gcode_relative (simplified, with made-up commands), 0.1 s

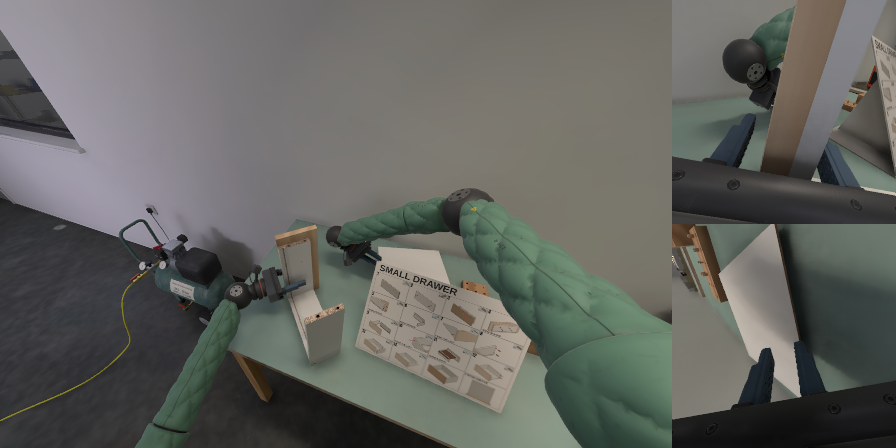R 842 -175 50, -9 -82 -57, 6 57 -82, 24. L 700 130 125, 41 -91 0, -91 -41 -6, 62. Base. Camera 150 2 801, 78 0 -62, 0 -100 0

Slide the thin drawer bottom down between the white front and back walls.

T1 G91 G1 X0.1 Y-1.9 Z-5.4
